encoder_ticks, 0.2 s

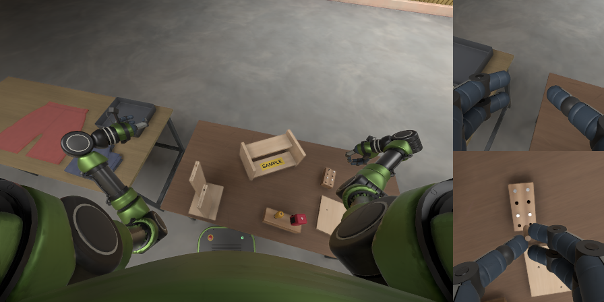R joints 53 37 56 35 -107 70, 477 -654 246, 0 -7 -100, -45 -89 7, 0, tips 0 -9 145, 12 8 147, -12 6 146. L joints 39 5 127 68 -100 62, 549 369 483, 86 0 -51, 0 -100 0, 36, tips 0 27 145, 12 -26 147, -12 -26 147. Torso joints 824. Base. Head 0 60. Camera 100 -2 1013, 50 0 -87, 0 -100 0
2648,2471,2691,2441,835,2841,0,0,-9,145,12,8,147,-12,6,146,2489,2110,3488,2826,905,2758,36,0,27,145,12,-26,147,-12,-26,147,824,0,0,2048,2048,2733

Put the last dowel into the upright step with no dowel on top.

2580,2442,2749,2432,839,2893,0,0,-6,144,12,4,145,-12,6,146,2489,2111,3487,2826,905,2758,36,0,27,145,12,-26,147,-12,-26,146,824,0,0,2048,2046,2733
